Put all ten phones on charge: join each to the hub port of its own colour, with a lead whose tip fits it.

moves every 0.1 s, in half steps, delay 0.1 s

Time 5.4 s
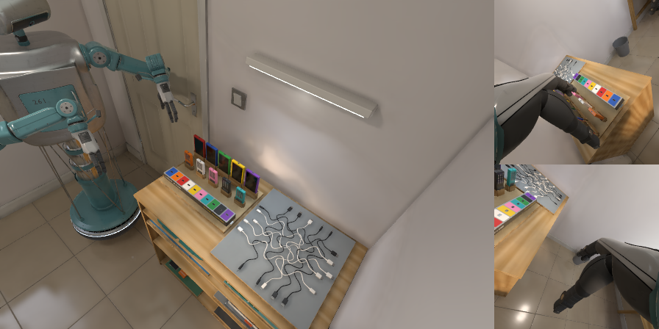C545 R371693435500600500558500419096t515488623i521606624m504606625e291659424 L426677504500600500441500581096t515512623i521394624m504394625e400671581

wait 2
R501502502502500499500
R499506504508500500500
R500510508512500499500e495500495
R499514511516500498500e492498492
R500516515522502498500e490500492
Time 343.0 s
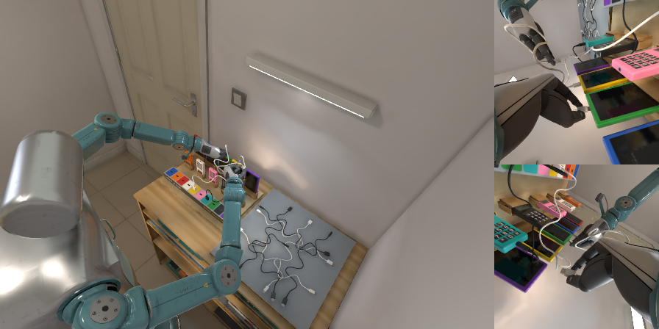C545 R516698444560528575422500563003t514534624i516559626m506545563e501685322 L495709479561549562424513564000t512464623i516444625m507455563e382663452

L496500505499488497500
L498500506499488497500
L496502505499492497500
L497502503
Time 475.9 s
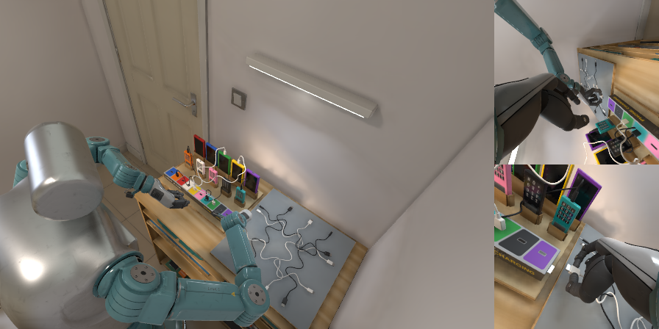C545 R517746404487598512567500574003t518533607i523558609m507544563e521689309 L460702402559561552434500575016t515475624i515431625m506456574e367687446

R504486498502498504500 L502502497i500504500
R504480498504496505500 L503504495501502498500t500496500i500504500
R504472498506494506500 L503504495502502497500t500496500i500505500
R505466496506494509500 L503506495502502497500
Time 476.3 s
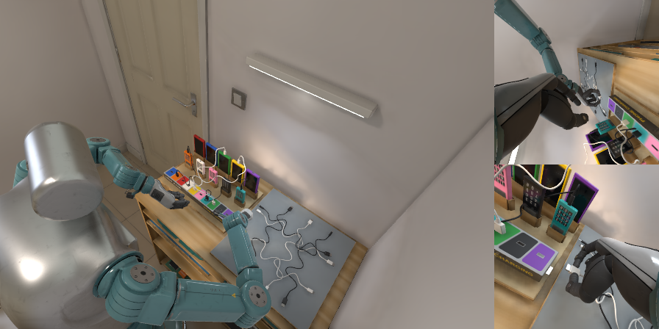C545 R517744404485598513566500575003t518533607i523558609m507544563e522687307 L461703402560561552435500576011t515471624i515435625m506456574e368687445

R508458496508494510500t502508496m500501500 L507506493501502496500t499497500i500505500
R511452495508492510500 L508508491502502494500t500497500i501505500
R509446494509490511500e515466478 L507508490503504495500t500496500i501505500
R509440494511490512500 L508510488503504495500t500496500
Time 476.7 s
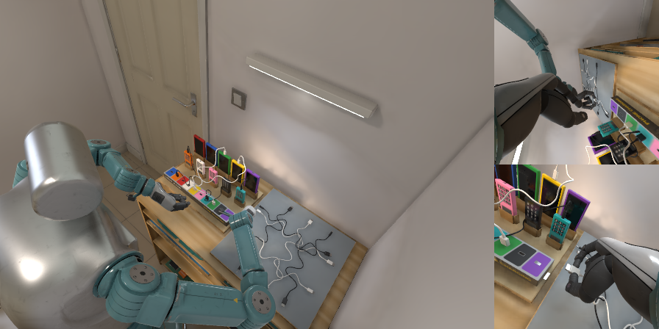C545 R519735403478596517563501578004t518533607i523558609m507545563e525683303 L462704400563558552436501577004t515467624i516441626m506456574e368690444

R512434493510488514500 L511510488504504493500t500498500i500501500
R512426493512486515500 L511512488504504493500t501492498i501509497m500500499
R513418495513484516500 L509512487506506492500t500499500i500501500m499500500
R513414495512482518500 L510514485506506492500t500494498i501506498m500500499
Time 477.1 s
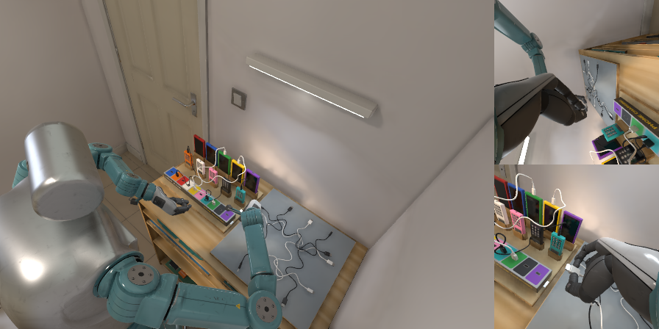C545 R520720402467592522555500583004t518533607i523558609m507545563e527676297 L464706398567554552438501579000t515463624i516445625m506456574e368693442

R513410495514482519500 L513514485504506491500t501486495i502513495m500500497
R513408495515482517500 L516514484504504491500t500499500i499500500m501500500
R511408495515482517500 L514514483506504492500i500499500m500500498
R512406496513482516500 L513514485506506492500t500503501i499496501m500500502
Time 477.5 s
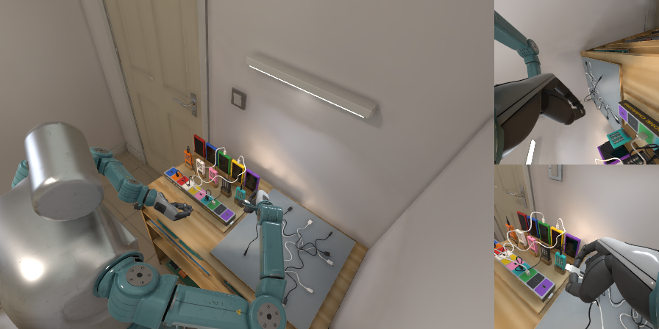C545 R523701401453584526544497590004t518533607i523558609m507545563e528670294 L467708395572547551441503581000t515459623i517448624m506456572e368697439

R511408495513482516500 L513514485506506492500
R509408497513482516500t503508495 L513516485506506492500
R508408496513482516500e505480521 L513516485506506492500
R508406496513484516500 L513514485505506489500
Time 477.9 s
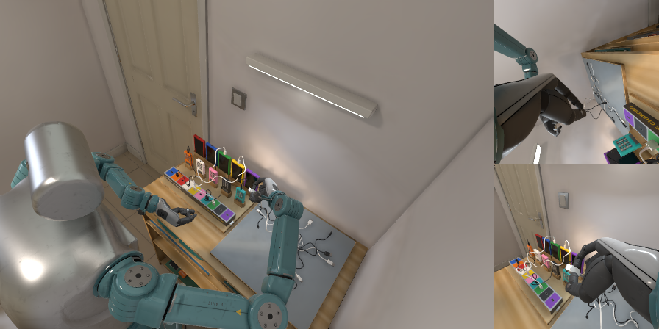C545 R525681400440575527533492594004t519533607i523558609m507545563e529667296 L470711391577541549445502583000t515462624i516445625m506456574e369701436

R506406494513486513500 L512514482505506489500
R506408494513486513500t502509495i499487492 L512514482506506492500
R507408493513486513500t502512494i499485490 L513514485506506492500
R504408493513486513500t501514492i497483487 L514516486506506492500
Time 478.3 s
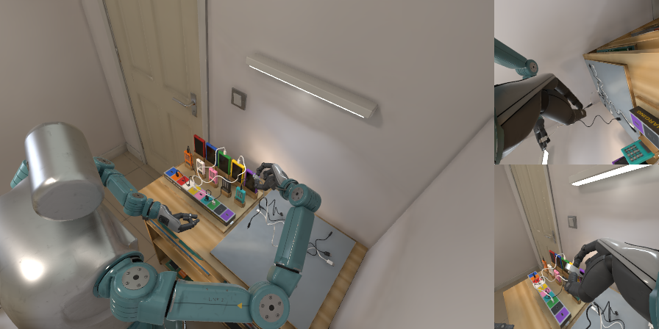C545 R526660398429565527523486596004t520532607i525558609m507545563e530663302 L473714387582533547449503586000t515462624i516445625m506456574e369705433

R501410491513486513500t503517490i497481486 L513516485504506491500
R498414489513488513500t503516491i502483489 L513514485504506491500e502512487
R493420486514488512500t501512493i502487492m500500499 L513514485506506492500e504510486
R486426481514490512500t500508496i502491495 L514514483506506492500e504512483
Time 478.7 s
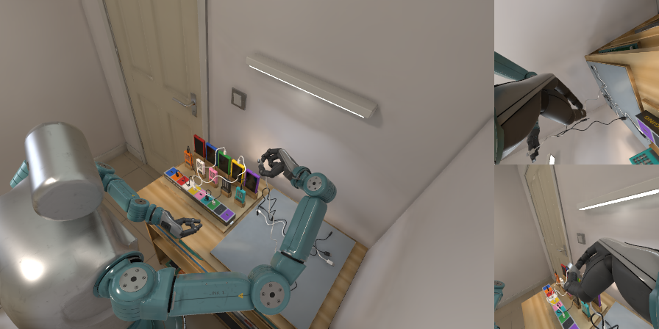C545 R526641396421556525515478596004t521533607i518557608m507545563e530658309 L476717384586526545453503588000t515462624i516445625m506456574e369708430

R480436477511490512500i501490494 L514516483506504492500e501516481
R473442472511490512500i500489493 L513514485506504492500
R467448470512490511500 L513514485506506492500
R462454470512490511500t500509495m500500501 L513514485504506491500
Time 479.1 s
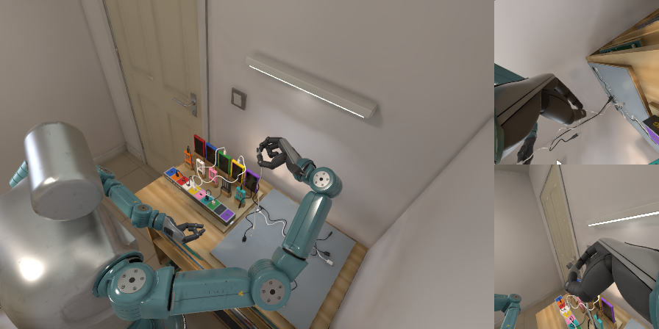C545 R521626391415546523510470595004t521533606i519558608m507545562e530655309 L479720381588519543456502590000t515462624i516445625m506456574e370711426

R461462469511490512500t500511494i501486491e501506477 L512514486504506491500
R461470469511490512500t500513493i500484489 L511512488504504493500
R460476470511492509500t500509495i501488492m500500499 L511510488504504493500
R461482472509494508500t500508496i502490494 L509510489504504493500
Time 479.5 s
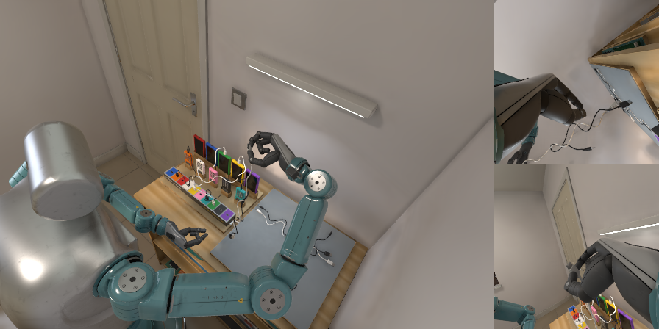C545 R513617385410537521506463593003t521533606i518558608m507545563e530657305 L482722377591512540460502592000t515462624i516445625m506456574e370715422

R461490472507494507500t500509496i500488493 L507510490503504495500
R460496473507494507500t501511495i500486491m500500501 L507508490502502497500
R462500474506494506500t500510495i502487492e497528486 L507508493502502497500
R465502477504494505500t500508496i502490494e496534495 L506506494502502497500
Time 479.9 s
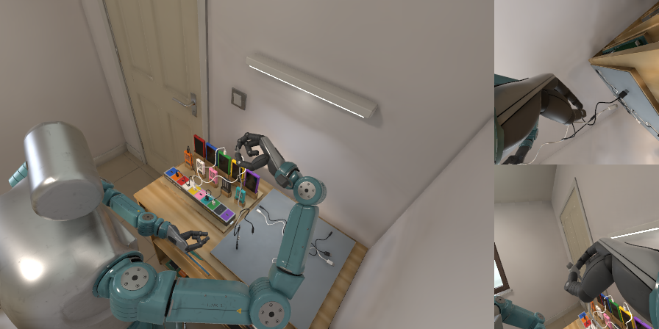C545 R504614379407531519504458590003t521533606i518558608m507545562e530660299 L484724375592507538462501593000t515462624i516445625m506456574e370717418

R471502483504496505500i501489493e496528495 L504504498502502497500
R476502486504496505500i498488492e496522495 L502504497
R483502489i501489493 L502502497501502498500
R490502493502498501500 L502502497
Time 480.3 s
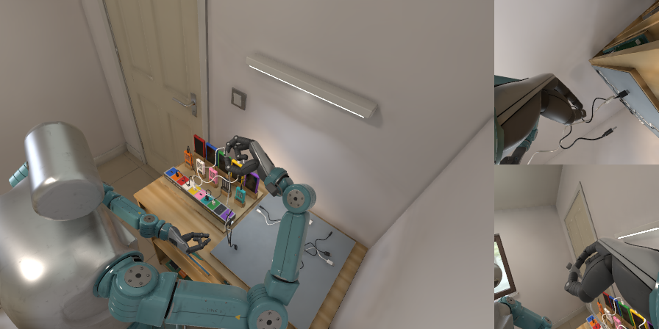C545 R497615374405527517503455589004t520533606i521558609m507545563e529667298 L485725374593504536464500593000t515462624i516445625m506456574e370719416

hold
L500500500
hold
hold
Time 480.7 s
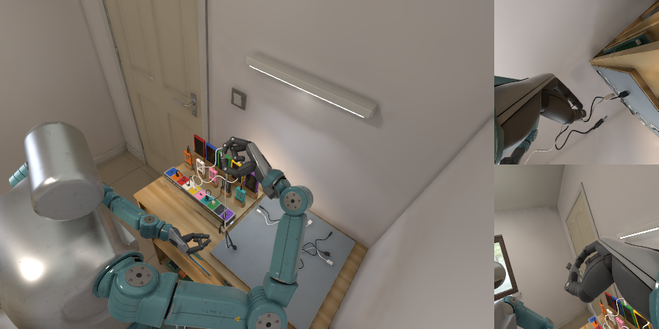C545 R496615373405527516503454589004t520533606i521558609m507545563e529667297 L485725374593504536464500593000t515462624i516445625m506456574e370719416

hold
hold
hold
hold
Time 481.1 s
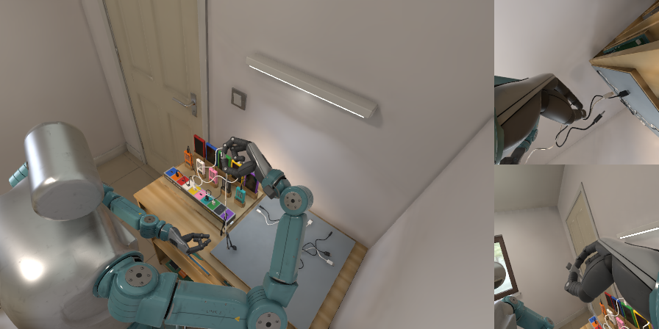C545 R497615373405527516502454589004t520533606i521558609m507545563e529667297 L485725374593504536464500593000t515462624i516445625m506456574e370719416

hold
hold
hold
hold
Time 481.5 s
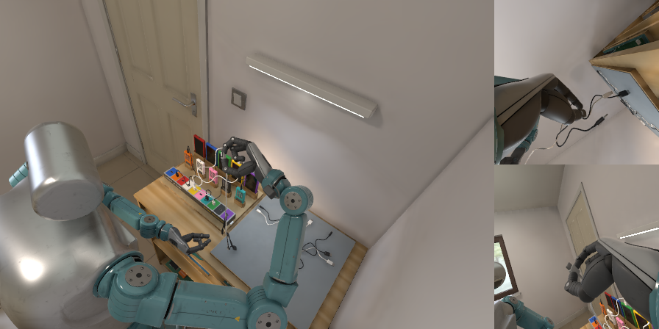C545 R497615373405527516502454589004t520533606i521558609m507545563e529667297 L485725374593504536464500593000t515462624i516445625m506456574e370719416

hold
hold
hold
hold
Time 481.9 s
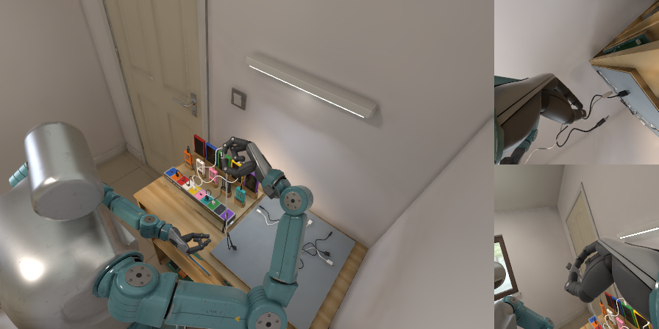C545 R497615373405527516502454589004t520533606i521558609m507545563e529667297 L485725374593504536464500593000t515462624i516445625m506456574e370719416

hold
hold
hold
hold
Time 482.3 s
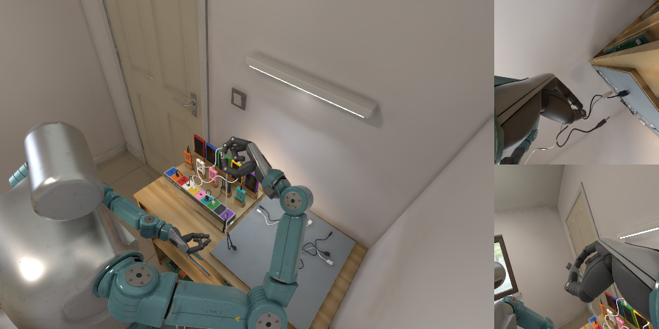C545 R497615373405527516502454589004t520533606i521558609m507545563e529667297 L485725374593504536464500593000t515462624i516445625m506456574e370719416

hold
L502502501499500502500t500503500i500497500
L506506502498502506500t500509500i499491500
L511512502496506514500t500514500i499486500
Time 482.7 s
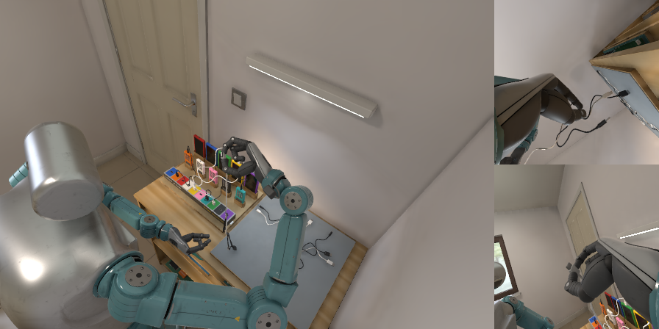C545 R497615373405527516502454589004t520533606i521558609m507545563e529667297 L485726374593504536464500593000t515463624i516444625m506456574e370718416

Rt500507497 L514518504494508520500t500513500i499487500
L517522507492508526500
L519526508492510530500
L520528509490512532500
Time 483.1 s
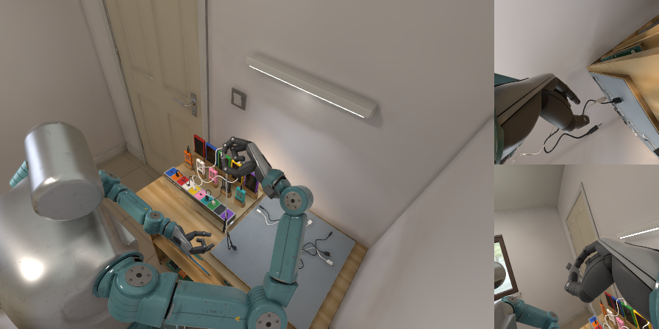C545 R496615374405527516502454589004t520533607i521558609m507545563e529667297 L488730374593518531469500595019t515477624i515430625m506456574e378711424

L523528508490512532500
L525530510492512530500
L528530509493512529500
L533534508493512524500
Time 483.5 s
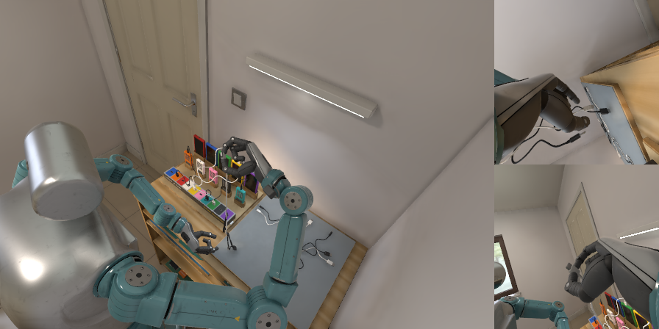C545 R496615374405527516502454589004t520533607i521558609m507545563e529667297 L492737376589541521477500597021t515478624i515429625m506456574e391697433

L538536508497514519500
L540534508497512515500
L543528507499510509500
L542520506499506504500
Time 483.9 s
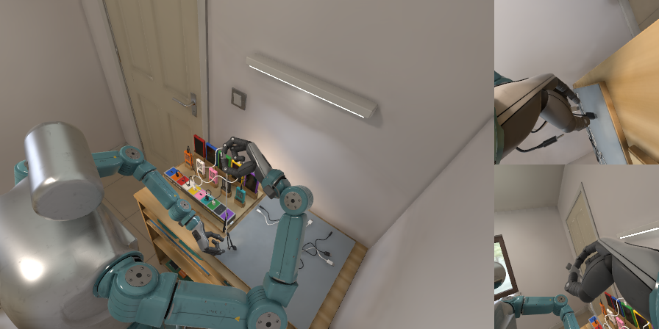C545 R497615374405527516502454589004t520533607i521558609m507545563e529667297 L501745378583555511487500599021t515478624i515429625m506456574e407684430

L538514504
L534510503
L527506503
L518502502
